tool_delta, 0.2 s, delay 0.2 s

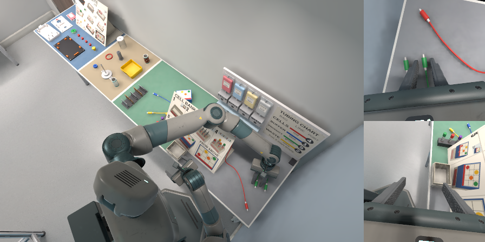R -130 1186 333, -41 77 48, 72 -5 70, 104. L 308 1283 252, -13 94 -32, -93 0 38, 32. Camera 2148, -7 89 45, 100 8 0

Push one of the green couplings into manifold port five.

R500500500500500500500 L500501502500500500468
